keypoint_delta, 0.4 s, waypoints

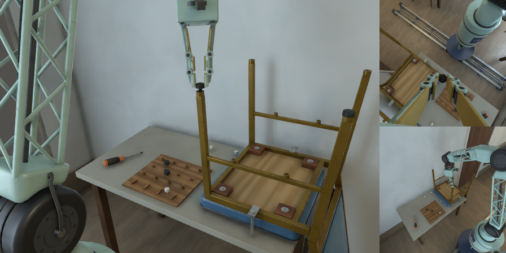R 15 288 905, -2 97 -24, -100 0 7, 25. Base. Camera 803, -2 44 90, 100 6 0

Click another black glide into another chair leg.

R500505500475500502525500499 B500500500
